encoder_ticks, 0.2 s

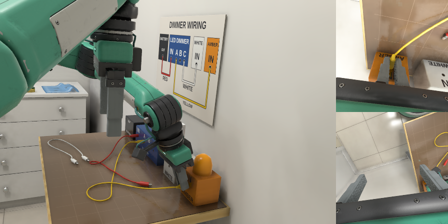R joints 60 63 -41 125 -88 115 -124, 450 -337 288, 0 0 -100, 0 100 0, 110. L joints 77 -8 -98 61 -120 75 -96, 665 -152 50, 34 5 -94, -14 99 0, 11. Torso joints 664. Base. Camera 395 -806 424, 30 92 -25, 95 -29 8
2731,2769,1585,3471,1042,3360,641,110,2919,1959,930,2745,687,2898,954,11,664,0,0,2048

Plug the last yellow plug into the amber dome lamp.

2731,2769,1585,3471,1042,3360,641,110,2919,1960,930,2746,687,2899,955,26,664,0,0,2048
